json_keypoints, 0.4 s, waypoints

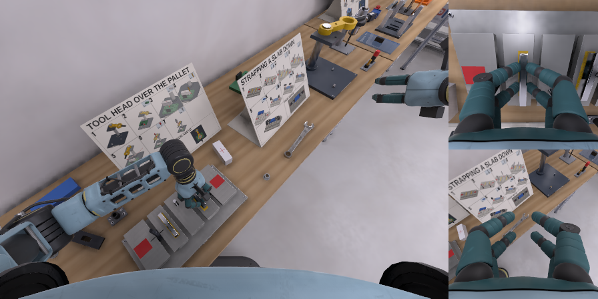R 498 -390 1187, 76 7 -64, 9 -100 0, 24, tips 19 -20 131, 19 20 131, -19 20 131, -19 -20 131. L 340 88 871, -13 -13 -98, -70 71 0, 5, tips 19 11 130, 19 -11 130, -19 -11 131, -19 11 130. Base. Head 0 57. Camera 122 -1 1505, 54 0 -84, 0 -100 0
{"right": {"points": [406.7, -398.6, 1263.8, 496.2, -368.4, 1186.7, 500.1, -412.2, 1186.6], "thumb": [18.6, -20.0, 131.3], "index": [18.6, 20.2, 131.0], "middle": [-18.6, 20.2, 131.1], "ring": [-18.6, -20.2, 131.3]}, "left": {"points": [355.7, 102.7, 989.2, 331.6, 96.6, 871.1, 349.3, 78.7, 871.1], "thumb": [18.6, 10.9, 129.5], "index": [18.6, -10.5, 130.0], "middle": [-18.6, -10.7, 130.6], "ring": [-18.6, 10.7, 130.3]}, "base": [0.0, 0.0, 0.000], "head": [-0.001, 0.999]}

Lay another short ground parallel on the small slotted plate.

{"right": {"points": [406.4, -398.5, 1263.9, 496.0, -368.5, 1186.8, 499.9, -412.2, 1186.7], "index": [18.6, 20.4, 131.0], "middle": [-18.6, 20.3, 131.0], "ring": [-18.6, -20.7, 131.2]}, "left": {"points": [355.7, 102.1, 975.7, 333.4, 94.2, 857.6, 347.5, 80.0, 857.6], "thumb": [18.6, -0.1, 124.5], "index": [18.6, 8.0, 120.0], "middle": [-18.6, 8.3, 120.0], "ring": [-18.6, -8.3, 120.3]}, "base": [-0.2, -0.1, 0.000]}
